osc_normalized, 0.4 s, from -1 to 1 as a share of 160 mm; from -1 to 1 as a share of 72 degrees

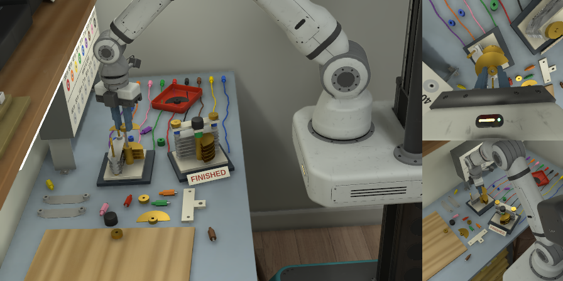R 617 -81 143, -1 -1 -100, -90 44 1, 21. Base. Camera 374 1312 924, 1 -85 -52, -100 3 -6

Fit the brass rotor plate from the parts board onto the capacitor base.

[0.000, 0.001, -0.061, 0.000, 0.000, 0.000, 0.72, 0.000, 0.000, 0.000]
